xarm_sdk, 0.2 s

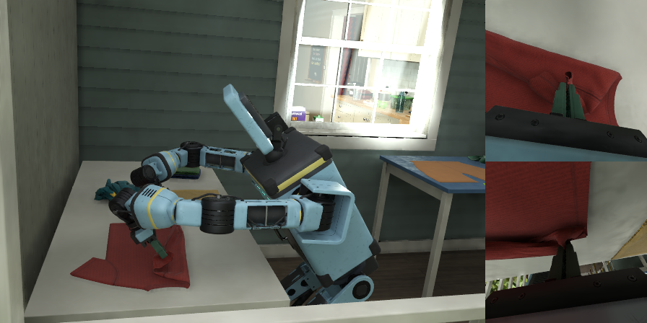R 463 -177 843, -60 1 -80, -1 -100 -1, 3. L 538 136 851, -57 1 -82, 0 100 1, 3. Base. Camera 665 1451 1514, -26 -93 -26, -97 25 8
right.set_servo_cartesian([463.3, -177.0, 842.7, -179.3, 36.9, 0.1])
right.set_gripper_position(24)
left.set_servo_cartesian([538.0, 136.3, 851.3, 179.5, -34.6, -179.8])
left.set_gripper_position(26)
base.move(0.0, 0.0, 0.0)

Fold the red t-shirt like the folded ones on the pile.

right.set_servo_cartesian([455.6, -176.9, 840.8, -179.2, 38.8, 0.2])
right.set_gripper_position(10)
left.set_servo_cartesian([529.6, 136.7, 844.9, 179.6, -36.8, -179.8])
left.set_gripper_position(0)
base.move(-0.2, 0.0, 0.0)
